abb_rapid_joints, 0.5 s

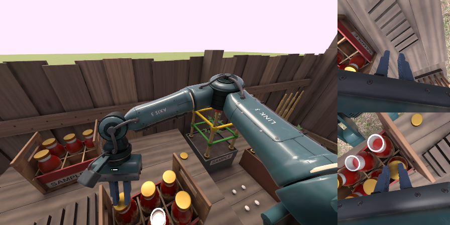R joints 104 12 -101 105 -59 73 -78, 298 43 204, -33 11 -94, 30 96 1, 20. L joints 114 73 -98 116 -77 101 -86, 378 333 280, 0 0 -100, -78 63 0, 20. Torso joints 412. Base. Camera 115 -30 564, 82 -29 -50, -33 -94 0
T_ROB_R: MoveAbsJ [103.5,12.1,-101.5,104.9,-58.8,72.8,-77.6], vmax, fine, tool0;
T_ROB_R: g_MoveTo 19.6;
T_ROB_L: MoveAbsJ [113.7,73.1,-97.5,115.6,-77.1,100.8,-85.6], vmax, fine, tool0;
T_ROB_L: g_MoveTo 19.6;
Set_torso [411.7];
Set_base [0.0,0.0,0.0];

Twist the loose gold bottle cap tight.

T_ROB_R: MoveAbsJ [106.6,6.0,-99.9,109.4,-73.0,78.1,-108.0], vmax, fine, tool0;
T_ROB_L: MoveAbsJ [113.7,73.1,-97.5,115.6,-77.1,100.9,-85.6], vmax, fine, tool0;
Set_base [0.2,0.0,0.0];
